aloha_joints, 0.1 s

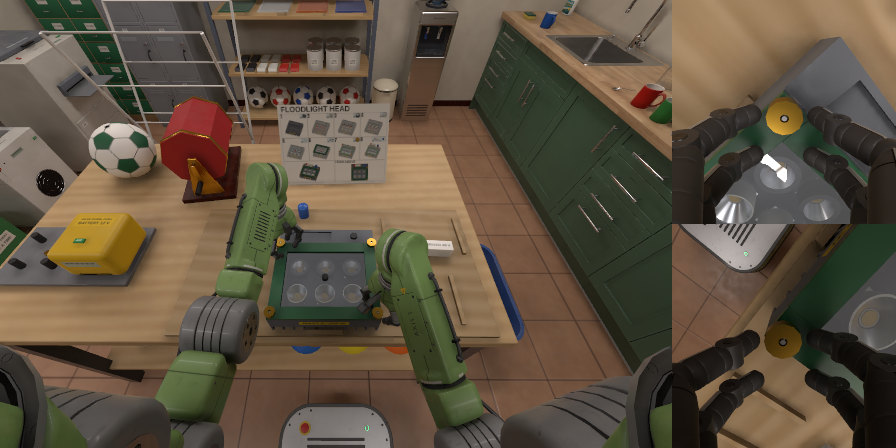R joints -16 -46 79 79 120 148 95, 366 -117 121, -1 0 -100, 76 65 0, 35, tips 19 -25 146, 18 25 147, -18 25 147, -18 -25 146. L joints -5 -1 71 33 133 130 -86, 550 152 122, 0 0 -100, 71 -70 0, 35, tips 18 25 147, 18 -25 147, -18 -25 147, -18 24 146. Torso joints 804. Base. Head 0 52. Camera 108 0 784, 62 0 -79, 0 -100 0
[-0.095, -0.024, 1.246, 0.583, 2.323, 2.270, -1.505, 0.28, 0.018, 0.025, 0.147, 0.018, -0.025, 0.147, -0.018, -0.025, 0.147, -0.018, 0.024, 0.146, -0.277, -0.799, 1.373, 1.385, 2.099, 2.575, 1.662, 0.28, 0.019, -0.025, 0.146, 0.018, 0.025, 0.147, -0.018, 0.025, 0.147, -0.018, -0.025, 0.146, 0.804, 0.000, 0.000, 0.000, 0.002, 0.901]

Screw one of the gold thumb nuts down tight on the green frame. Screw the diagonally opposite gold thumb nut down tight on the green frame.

[-0.104, 0.040, 1.131, 0.663, 2.292, 2.318, -0.995, 0.28, 0.018, 0.025, 0.147, 0.018, -0.025, 0.147, -0.018, -0.024, 0.147, -0.018, 0.024, 0.147, -0.295, -0.829, 1.450, 1.309, 2.166, 2.491, 1.213, 0.28, 0.019, -0.026, 0.146, 0.018, 0.025, 0.147, -0.018, 0.024, 0.146, -0.018, -0.024, 0.147, 0.804, 0.000, 0.000, 0.000, 0.002, 0.901]
